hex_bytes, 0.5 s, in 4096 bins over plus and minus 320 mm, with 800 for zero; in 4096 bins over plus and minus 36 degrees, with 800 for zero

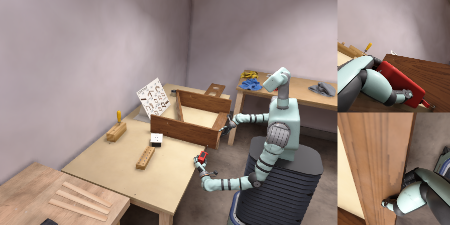R 461 1053 1643, -89 1 -46, 1 100 0, 12, tips 16 27 104, 19 51 105, 7 52 105. L 267 1044 1289, 30 -4 95, 88 41 -26, 35, tips 22 -15 104, 16 -64 105, 3 -60 105. Base. Camera 1787, 2 47 88, 100 -4 0

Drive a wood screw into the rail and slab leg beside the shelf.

800800800800800800FFF800800800800800800800800800802801813800800800C0F800800800800800800800800800800800800
